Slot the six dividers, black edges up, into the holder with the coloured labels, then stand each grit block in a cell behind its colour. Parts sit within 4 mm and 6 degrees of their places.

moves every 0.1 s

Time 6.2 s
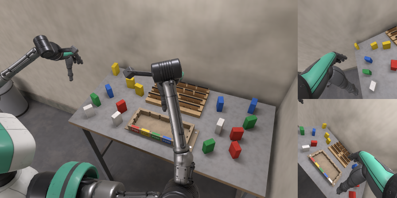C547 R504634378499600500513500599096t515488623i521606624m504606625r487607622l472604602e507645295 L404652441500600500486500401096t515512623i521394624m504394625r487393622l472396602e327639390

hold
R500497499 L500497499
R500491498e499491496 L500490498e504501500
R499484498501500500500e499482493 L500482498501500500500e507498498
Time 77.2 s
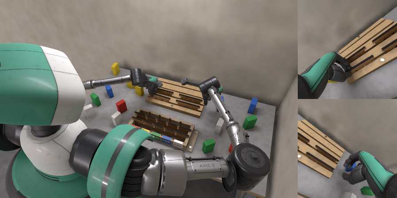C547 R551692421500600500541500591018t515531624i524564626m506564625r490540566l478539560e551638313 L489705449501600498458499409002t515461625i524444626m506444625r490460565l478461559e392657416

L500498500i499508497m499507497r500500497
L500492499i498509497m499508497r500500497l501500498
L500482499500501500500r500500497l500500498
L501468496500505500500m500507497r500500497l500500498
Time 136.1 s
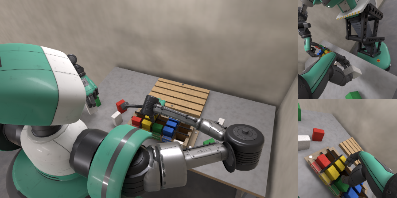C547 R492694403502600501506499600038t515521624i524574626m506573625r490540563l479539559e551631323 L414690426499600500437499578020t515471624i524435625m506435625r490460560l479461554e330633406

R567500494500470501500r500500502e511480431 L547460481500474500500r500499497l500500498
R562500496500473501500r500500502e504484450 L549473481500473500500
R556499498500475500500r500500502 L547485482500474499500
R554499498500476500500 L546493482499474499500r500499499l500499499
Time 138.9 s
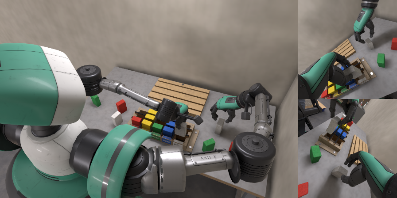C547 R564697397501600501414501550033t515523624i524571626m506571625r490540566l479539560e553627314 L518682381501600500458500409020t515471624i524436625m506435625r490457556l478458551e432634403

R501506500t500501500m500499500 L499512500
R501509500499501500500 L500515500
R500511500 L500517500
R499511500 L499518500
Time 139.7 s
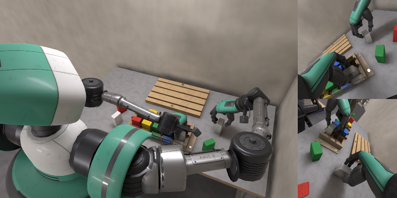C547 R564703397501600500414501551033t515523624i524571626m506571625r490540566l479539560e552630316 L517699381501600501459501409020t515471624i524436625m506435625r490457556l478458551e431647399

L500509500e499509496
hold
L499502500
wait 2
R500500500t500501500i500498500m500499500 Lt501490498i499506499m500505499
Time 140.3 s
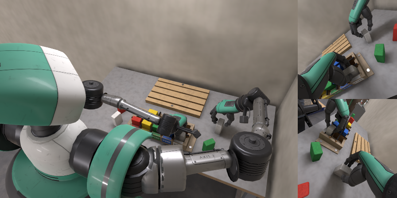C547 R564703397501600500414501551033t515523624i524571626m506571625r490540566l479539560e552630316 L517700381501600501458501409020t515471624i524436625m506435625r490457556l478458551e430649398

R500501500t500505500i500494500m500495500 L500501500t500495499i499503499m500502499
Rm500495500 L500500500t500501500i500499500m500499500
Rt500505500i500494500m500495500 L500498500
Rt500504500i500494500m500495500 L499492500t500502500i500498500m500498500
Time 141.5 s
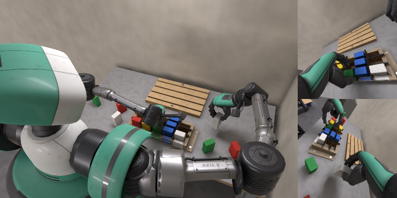C547 R558689396502600500427501569021t515528624i524564625m506564625r490540561l479540555e553625306 L494693392501600501498501400037t515479624i524427625m507427625r490459563l478461557e421648408

R466459493500532500500r500500497l500500498 L438499525499470501500r500500502l501500502e471468529
R464474493500535500500 L438499525499470501500r500500502e469463527
R463488493500535501500r500501497l500501498 L438500526499469501500r500500502l500499501e466467524
R463497494500535501500 L438503526499469501500r500501501e463476519
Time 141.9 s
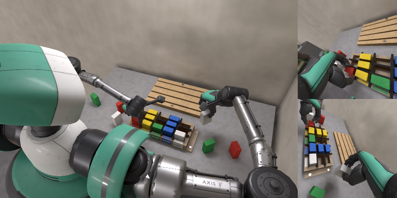C547 R544680393502600499468501595021t515528624i524564625m506564625r490540558l479540553e551622289 L469693402501600500539500408037t515479624i524427625m507427625r490459565l479461559e408635419

R463500494500535501500 L439504526499470501500r500501501l500500501e461476516
R463500494500535500500r500501498l500501498 L442505524500472501500e462471513
R464502493500534500500 L448506521500474501500e467470509
R468503495501533500500 L462504515499481500500e478474504
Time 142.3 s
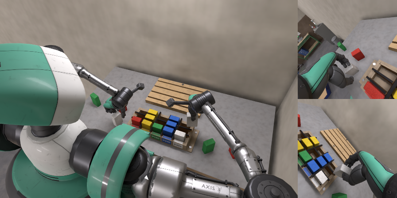C547 R529680391501600499515501599021t515528624i524564625m506564625r490542556l478542551e550622285 L447696412501600501570500429037t515479624i524427625m507427625r490460566l479461560e392625425

R472504496501530500500r499502499 L477503510499488500500e486480502
R480504497500522500500 L489502505500494501500e494491501
R488502498500513500500 Le500496500
R495501499500506500500
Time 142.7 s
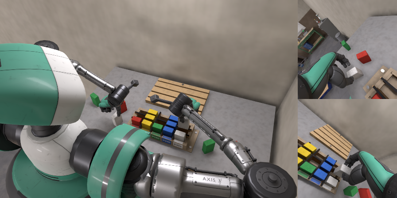C547 R521681390501600500541500591021t515528624i524564625m506564625r490543556l478542551e552623291 L443696414501600500575500434037t515479624i524427625m507427625r490460566l479461560e389620426

hold
hold
hold
R500503500501501501500 L500501500t500498500i500502500m500502500
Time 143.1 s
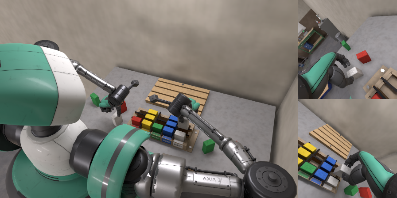C547 R521681390501600500542500591021t515528624i524564625m506564625r489543556l478542551e552623292 L443696414501600500575500434037t515479624i524427625m507427625r490460566l479461560e389619426

R501508500502502502500 L500503500t500497500i500501500m500501500
R501514499 L500507500t501492499i500503500m500503500r500500498l500500498
R500517499 L500510500t500499500i500500501m500500501r500500501l501500500
R500518500 L500511500500499499500t500495500i500503500m500503500r500500499l500500499
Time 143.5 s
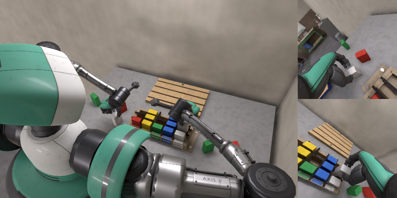C547 R521686390499600502543499590021t515528624i524564625m506564625r489543556l478542551e552624292 L443699414501600500575500434030t515474624i524430625m507429625r490460565l479461558e390621426

R500519500499500501500 L500510501t500503500i501500500m500501500r500500501l500500501
R500524502497500502500 L499508501i500500499m500501500
R501528502495500502500 L500505500t500503500i500499500m500499500
R501525502 L500503499
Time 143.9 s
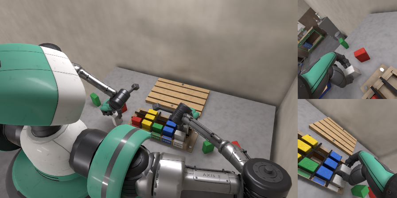C547 R521698390497600497543504590021t515528624i524564625m506564625r489543556l478542551e552626295 L443702414501600500576499435032t515477624i524430625m507430625r490460566l478461559e390623426

R501517501
R500509500500500500500
hold
hold
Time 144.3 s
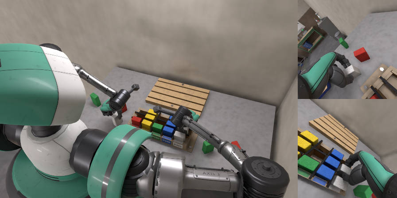C547 R521701390497600496543505590020t515529624i524564625m506564625r489543556l478542551e553627297 L443703414501600500576499435032t515477624i524430625m507429625r490460566l478461559e390623426

hold
R500499500t502509498i499495499m500496499 Lt500498500i500503500m500503500
R500498501t501503500i500498500m500499500 L500500500t500496500i500505500m500505500
R501496502t500499500i500501500m500501500 Lt500496500i500505500
R501494502i500501500m500501500 Lt500496500i500505500m500505500
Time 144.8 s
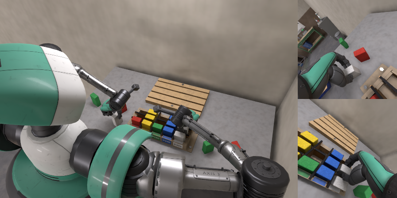C547 R522701391497600496543505590022t515528624i524564626m506565625r489543556l478542551e553627297 L443703414501600500576499435026t515474624i524433625m507433625r490460566l478461559e390623426

R501488501t500499500i500502500m500502500 Lt500497500i500505500m500505500
R501483500t500498500i500503500m500503500 L500500500t500501500i500506500m500505500
R504483497501496501500t500494500i500507500m500506500r500499501l500499501 Lt500497499i500502499m500501499
R510487492501491502500i500507500m500506500r500499502 L500499500t501491498i499502499m500502499r500500498l501500498
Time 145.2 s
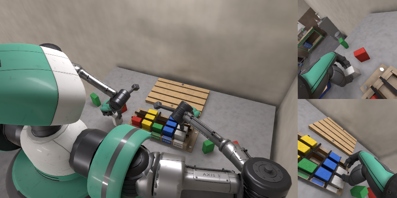C547 R522695391496600497541504591029t515525624i524568626m506568625r490543556l478541551e552625294 L443703414501600500576499435022t515475624i524438626m507437625r490460566l478461559e390623426

R520494485501482504500r500498506l501498505 L500492500t501484496i499503498m499503498r500500497
R529498479502474506500r500499504l501499504 L501483500500501500500i499505498l501499497
R532500477503472507500m500501500r501498504l501498504 L504471499500502500500i499507498m499506498r500500497e501474499
R532500478503473506500r500499505l501499503 L508463498500503500500t501489497i499508498r500500497l501500497e508460496
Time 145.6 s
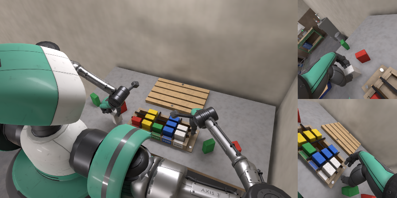C547 R532694383490599497511504599037t515521624i524573626m506573625r490541561l478539555e548623278 L444697414502600500575499434020t515471624i524436625m506435625r490460563l479460557e389619426

R531502479502474506500e495499487 L516459497500507500500l500500498e514454492
R532506478501472507500r500501503e498503495 L531460494499514501500r500500497l500500498e524454488
R529507481501474507500r500500502l500500502 L547465492500521501500t501488497i499507498l500500498e534465484
R521507486501480505500r500500501 L559478489500526501500e539484485
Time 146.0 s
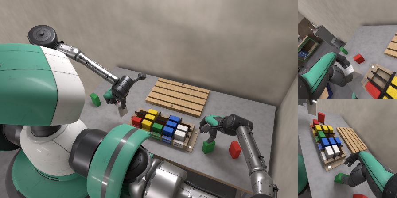C547 R545695374484598494475502597038t515520624i524573626m506573625r490540565l479539558e546624275 L455681412501600500562500421020t515472624i524436625m506436625r490460559l479460554e399601421

R511506491500488503500 L565491487500529500500r500499497l500499498e541497485
L566498487500530499500e540505485
L566499487500531499500e535512487
R499499500 L565500487500531499500e531525491
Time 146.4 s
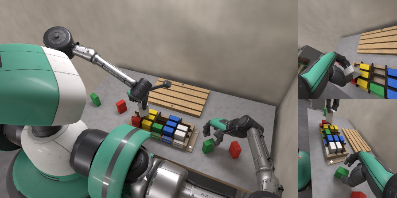C547 R548697372482598492465501594038t515520624i524573626m506573625r490540566l479538559e547624277 L478678406500600500530500405020t515472624i524436625m506436625r490459557l479459552e415602414

L566500487500530499500r499499499l500499499e528537492
L566501488500530499500e526544491
L564502488500529499500e525545487
L560501489501527498500e522539484
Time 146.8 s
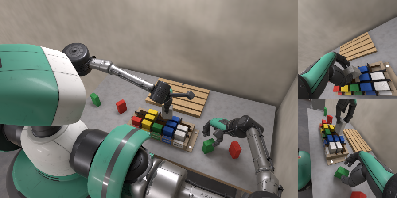C547 R548697372482598492465501594038t515520624i524573626m506573625r490540566l479538559e547624277 L509678399499600499482498402020t515472624i524436625m506436625r490458556l478458551e426618409

L550503491501523498500e520531483
L535507494500517498500e514520487
L520507497500510499500
L508504500
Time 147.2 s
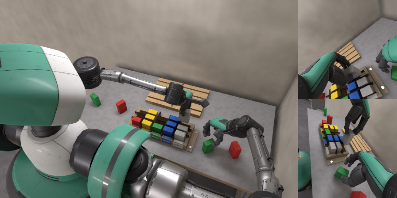C547 R548697372482598492465501594038t515520624i524573626m506573625r490540566l479538559e547624277 L524680396499600499458499409020t515472624i524436625m506436625r490458556l478458551e433626403

L502502501
hold
L499500500500500499500
hold
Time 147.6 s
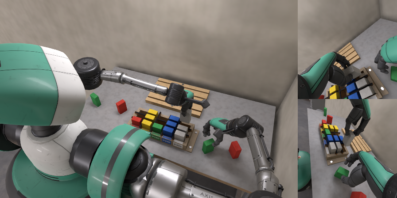C547 R548697372482598492465501594038t515520624i524573626m506573625r490540566l479538559e547624277 L525680396500600499458499409020t515472624i524436625m506436625r490458556l478458551e433626403

hold
R500501500t500501500i500498500m500499500 L500505500501500500500
R500504500t500505499i499496499m500497499r500500499l500501500 L501510499e500511498
R500508499501499500500t500502500i500498500m500498500r500500501 L501515499501500500500e500519497
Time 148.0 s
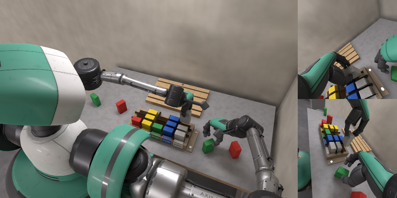C547 R548698372482598492465501594035t515522624i524571626m506572625r490540566l478539559e547624277 L525682396500600500457500410020t515472624i524436625m506436625r490458556l478458551e433628403

R500510499t500503500i500497500m500498500r500501500 L500518500e499523497
R500511500t501506499i500496499m500497499r500500498l501500498 L499520500e499522496
R500511500t500500501i500501500m501500500r500500499l501500500 L499520500e498518497
R500508500t500498500i500502500m500501500r500500501 L501524502496500502500e500514495
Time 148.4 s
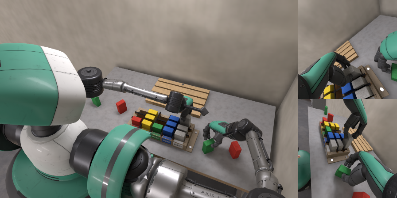C547 R548701372482598493464500593027t515526624i524568625m506569625r490540565l479539558e548624278 L525689396500600500458500409020t515472624i524436625m506436625r490458556l478458551e433637402

R500506500 L501529504493500503500e501513495
Rr500500501l500500501 L501525503494500502500
L500517502
L500508500
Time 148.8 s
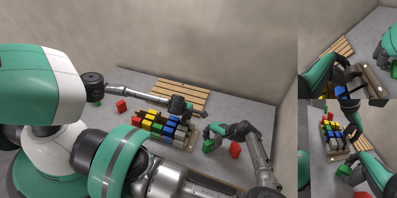C547 R548704372482598493464500593033t515523624i524570625m506571625r490540566l479539560e548624279 L525700397497600493458492410020t515472624i524436625m506436625r490458556l478458551e433641400

L500502500500500500500
hold
hold
R500501500t500502500i500497500m500498500 Lt500491498i499505499m500505498r500499500
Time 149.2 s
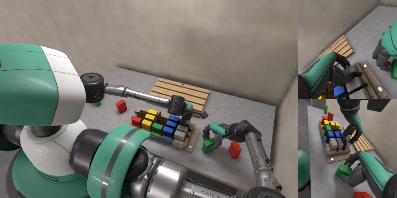C547 R548704372482598493464500593033t515523624i524570625m506571625r490540566l479539560e548624279 L525700397497600493458492410020t515472624i524436625m506436625r490458556l478458551e433641399

Rt500504500i500495500m500495500 L500500501t500497500i500502500m500502500
Ri500495500 L500498502t500501500i500499500m500499500r500501500
Rt500504500i500495500m500495500 L501495503t500501500i500498500m500498500r500501500
Rt500503500i500495500m500495500 L501488502t500501500i500498500m500498500
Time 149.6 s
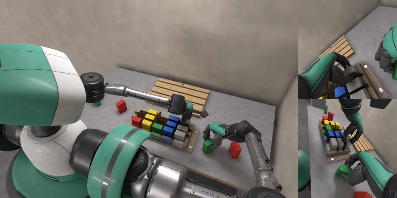C547 R548704372482598493464500593024t515527624i524565626m506565625r490540566l479539560e548624279 L526699398497600493458492410024t515474624i524435626m506435625r490459556l478458551e433641400

Rt500503500i500495500m500495500 L500482501t500502500i500497500m500497500
Rt500501500i500499500m500500499 L494483503500498500500t500505500i500493500m500493500r500500501l500501501
Rt500506499i499498499m500499499r500500499l500500499 L486488506500495500500i500493500m500493500r500501502
Rt501511497i499496498m500497498r500500497l500500497 L472493512501489500500r500501506l501502505
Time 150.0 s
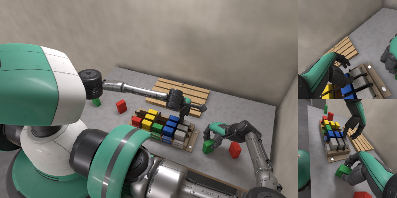C547 R548704372482598493464500593022t515527624i524564626m506564625r490540566l479539559e548624279 L522693399498600493462493408035t515478624i524428626m506428625r490459558l478459552e431639402

R499499500t501513496i499494498m500495498l501500497 L458497518501483500500r500501505l501501504e474501523
R499491500t501512497r500500497 L445499523501478500500l501502504e465502527
R498481501500501500500i499493498m500494498r500500497l501501498 L438500526501476500500r500500502l500500504e461504526
R491464505500504500500l501500498 L436500527502475500500r500500502l500500504e459507523
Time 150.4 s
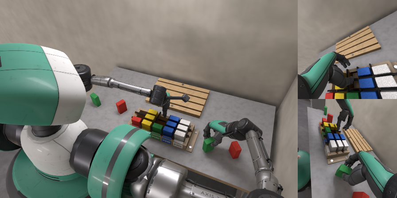C547 R547699372482598493465500594021t515528624i524563625m507564625r490540562l479540556e547624277 L500693410500600495492495400037t515479624i524427626m506427626r490460563l478461558e418640413

R480452511500509500500r500500497l500500498 L436500527502474501500r500500502e459504520
R465451519499516500500t501512497r500500497l500500498 L436500526501474501500r500500502e460490520
R452460525499521500500 L436500527501475501500r500500502e460474520
R446476529500524500500r500501497l500501498 L438502527501476501500r500500502e463466517
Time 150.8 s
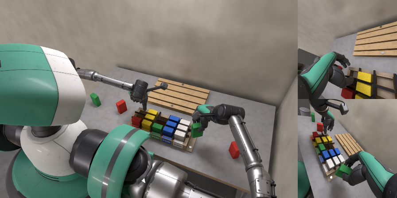C547 R532681381481598497487500599021t515528624i524563625m507564625r490540559l479540554e546623274 L475693421502600498527497404037t515479624i524427626m506427626r490460565l478461560e401637421

R445489530500525500500 L440504526501476501500e466465513
R445497530500525501500 L444505524501477501500e468476508
R446499530500525501500r499501498l500501499 L448506522501478502500e466491505
R449499529501524500500 L458505518500483502500e471500502
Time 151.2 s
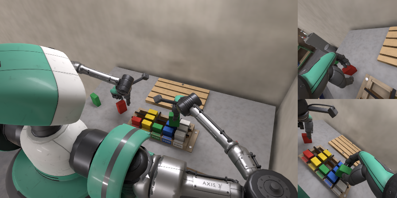C547 R512679392481598502517501599021t515528624i524563625m507564625r490541557l479541552e551622287 L455695430502600500552499415037t515479624i524427626m506427626r490460566l478461560e387627426

R453500527501522500500 L470505513500488501500e479502501
R465501521501517500500r500502499l500501499 L484502507500493501500
R479505512501511501500 L494501502
R492505504
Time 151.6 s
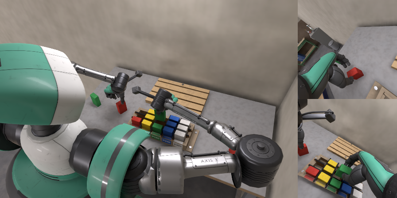C547 R497680401482598508540500592021t515528624i524563625m507564625r490543556l478542551e553623309 L447696434501600500562499421037t515479624i524427626m506427626r490460566l478461560e381628426

R498503500
hold
R500500500
Li500501500m500501500
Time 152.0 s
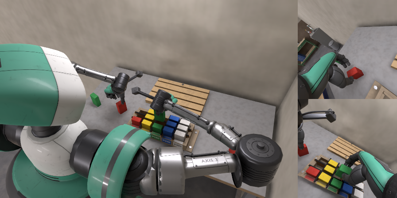C547 R497681401481598509541500591021t515528624i524563625m507564625r490543556l478542551e553624310 L447696434500600500562500421037t515479624i524427626m506427626r490460566l478461560e381628426

R500503500500501499500 L499501500t501497500i500502500
R500507500500502497500 L500502500t501493499i500504499m500504499r500500498l501500499
R500512500500502497500 L500505500501501499500t500498500i500502500m500502500r500499500l501500500
R500516500 L500508500t500494499i500504499m500504499r500500499l500500499
